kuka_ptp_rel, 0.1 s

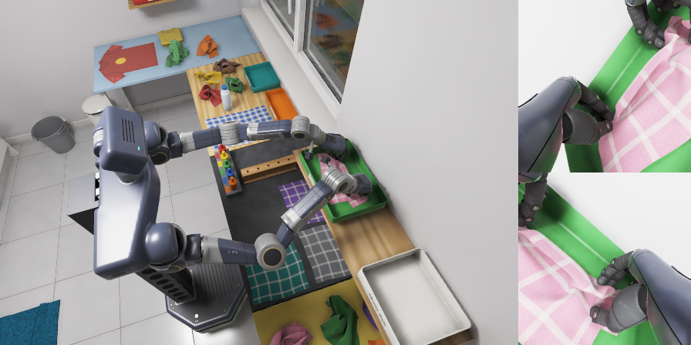R joints 11 81 -46 43 41 -69 13, 754 -137 363, 9 4 -100, 99 12 9, 32, tips 15 23 124, 23 71 126, 6 70 125, -10 40 66, -21 39 60. L joints 3 81 -51 43 43 -58 6, 760 25 366, 26 0 -97, -88 41 -23, 0, tips 13 -44 124, 20 -57 126, 6 -58 124, -10 -43 56, -22 -42 51. Torso joints 660. Base. Camera 294 -591 1338, 12 55 -82, 95 -30 -6

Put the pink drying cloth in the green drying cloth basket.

R: PTP_REL {A1 0.18, A2 -0.32, A3 0.04, A4 0.30, A5 -0.05, A6 0.26, A7 0.06}
L: PTP_REL {A1 -0.07, A2 0.03, A3 0.01, A4 -0.18, A5 0.04, A6 0.07, A7 -0.08}
